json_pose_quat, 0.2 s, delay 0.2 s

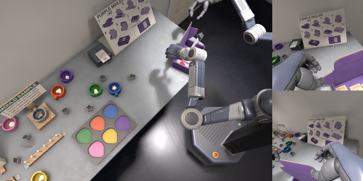R 650 -108 269, -20 76 -62, 96 26 1, 27, tips 15 26 124, 21 67 126, 4 69 126, -12 69 121, -27 71 109. L 580 140 216, 12 -39 -91, -96 -29 0, 20, tips 15 -29 125, 21 -64 125, 4 -64 125, -13 -65 121, -28 -67 110. Base. Camera 279 775 1183, 28 -29 -92, -71 -70 1
{"right": {"position": [0.650, -0.108, 0.269], "rotation": [0.345, -0.544, -0.717, -0.267], "gripper": 0.027, "thumb": [0.015, 0.026, 0.124], "index": [0.021, 0.067, 0.126], "middle": [0.004, 0.069, 0.126], "ring": [-0.012, 0.069, 0.121], "little": [-0.027, 0.071, 0.109]}, "left": {"position": [0.580, 0.140, 0.216], "rotation": [0.122, 0.785, -0.584, 0.168], "gripper": 0.020, "thumb": [0.015, -0.029, 0.125], "index": [0.021, -0.064, 0.125], "middle": [0.004, -0.064, 0.125], "ring": [-0.013, -0.065, 0.121], "little": [-0.028, -0.067, 0.110]}, "base": [0.000, 0.000, 0.000]}

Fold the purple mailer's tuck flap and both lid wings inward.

{"right": {"position": [0.642, -0.080, 0.247], "rotation": [0.344, -0.544, -0.717, -0.268], "gripper": 0.016, "thumb": [0.015, 0.030, 0.124], "index": [0.021, 0.063, 0.126], "middle": [0.004, 0.065, 0.125], "ring": [-0.012, 0.065, 0.121], "little": [-0.027, 0.067, 0.109]}, "left": {"position": [0.584, 0.124, 0.177], "gripper": 0.021, "thumb": [0.015, -0.029, 0.124], "index": [0.021, -0.065, 0.125], "middle": [0.004, -0.065, 0.125], "little": [-0.027, -0.067, 0.110]}}
